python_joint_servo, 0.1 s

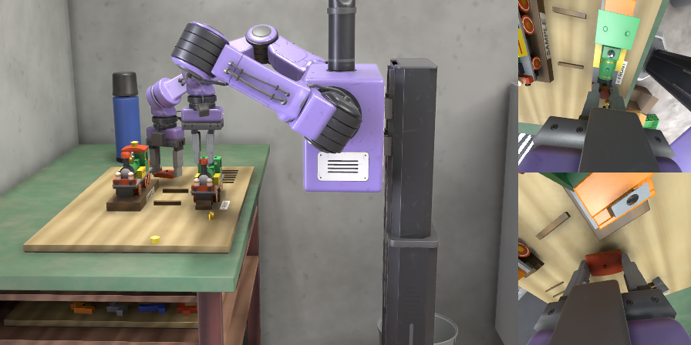R joints 123 42 45 99 -45 -79 -5, 524 -231 54, 1 -1 -100, 95 -32 1, 60. L joints 123 15 73 108 -35 -89 22, 380 -26 138, 0 0 -100, -100 -3 0, 21. Torso joints 707. Base. Camera 50 1684 526, 11 -96 -24, -99 -11 -2
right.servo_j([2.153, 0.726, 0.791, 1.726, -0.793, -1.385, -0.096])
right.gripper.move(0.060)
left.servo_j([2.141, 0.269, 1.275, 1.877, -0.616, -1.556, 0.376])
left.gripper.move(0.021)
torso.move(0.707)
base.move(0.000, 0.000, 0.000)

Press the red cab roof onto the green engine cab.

right.servo_j([2.182, 0.729, 0.795, 1.745, -0.770, -1.408, -0.087])
right.gripper.move(0.050)
left.servo_j([2.125, 0.273, 1.282, 1.881, -0.630, -1.563, 0.385])
left.gripper.move(0.000)
